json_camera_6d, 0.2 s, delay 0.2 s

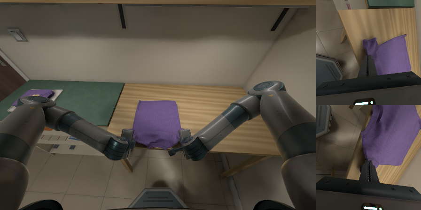R 137 205 689, 0 17 99, -20 -97 17, 3. L -153 204 690, 1 17 99, 21 -96 16, 3. Base. Head 0 48. Camera 693, 0 -67 -74
{"right": {"position": [0.137, 0.205, 0.689], "rotation": [-0.980, 0.196, -0.034, -0.199, -0.965, 0.168], "gripper": 0.003}, "left": {"position": [-0.153, 0.204, 0.690], "rotation": [-0.977, -0.208, 0.042, 0.212, -0.963, 0.165], "gripper": 0.003}, "base": [0.000, 0.000, 0.000], "head": [0.002, 0.837]}

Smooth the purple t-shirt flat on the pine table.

{"right": {"position": [0.138, 0.227, 0.691], "rotation": [-0.980, 0.196, -0.035, -0.199, -0.965, 0.169], "gripper": 0.005}, "left": {"position": [-0.154, 0.226, 0.691], "rotation": [-0.977, -0.208, 0.041, 0.212, -0.963, 0.165], "gripper": 0.005}, "base": [0.000, 0.000, 0.000], "head": [0.003, 0.837]}
